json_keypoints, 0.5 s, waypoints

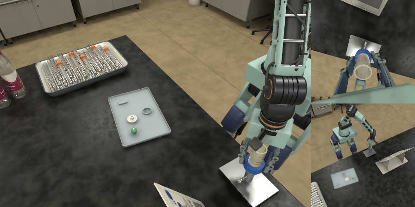R 373 198 122, 0 0 -100, 51 -86 0, 57. Base. Camera 812 403 763, -35 -63 -69, -85 53 -5
{"arm": {"points": [372.2, 198.0, 241.7, 353.2, 231.1, 121.6, 392.3, 164.7, 121.8]}, "base": [0.0, 0.0, 0.000]}

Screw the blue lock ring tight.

{"arm": {"points": [372.3, 198.7, 241.4, 365.9, 231.7, 121.3, 379.6, 165.1, 121.5]}, "base": [-0.6, 0.0, 0.000]}
